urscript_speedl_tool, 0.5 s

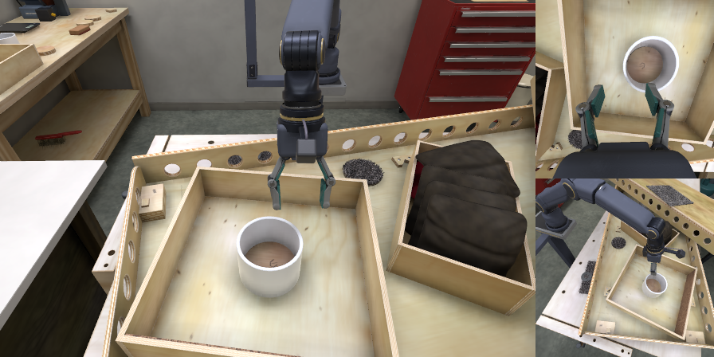R 55 362 357, 4 96 -28, -100 3 -2, 66. Camera 544, 0 66 75, 100 0 0

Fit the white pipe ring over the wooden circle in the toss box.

speedl(in_tool([-0.028, -0.005, -0.072, 0.00, 0.01, 0.00]), a=5)
rq_move(1)
